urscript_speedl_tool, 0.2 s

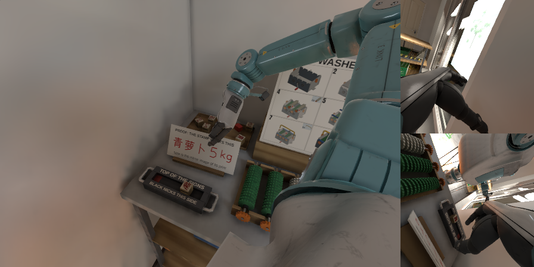R 40 378 430, -45 89 12, -25 0 -97, 28, tips 15 17 124, 15 77 125, 7 43 74. L -412 464 -129, -82 35 46, 54 16 83, 96, tips 15 12 123, 21 -106 124, 4 -106 125. Base. Head -50 41. Camera 548, 0 65 76, 100 0 0

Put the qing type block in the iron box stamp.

speedl(in_tool([0.034, -0.101, -0.037, 0.54, 0.00, 1.05]), a=5) # right
rq_move(177) # right
set_thumb([0.000, 0.000, 0.000]) # right
set_index([0.000, 0.000, 0.000]) # right
set_middle([0.000, 0.000, 0.000]) # right
speedl(in_tool([0.000, 0.000, 0.000, 0.00, 0.00, 0.00]), a=5) # left
rq_move(0) # left
set_thumb([0.000, 0.000, 0.000]) # left
set_index([0.000, 0.000, 0.000]) # left
set_middle([0.000, 0.000, 0.000]) # left
set_base([0.000, 0.000, 0.00])
set_head([0.00, 0.00])
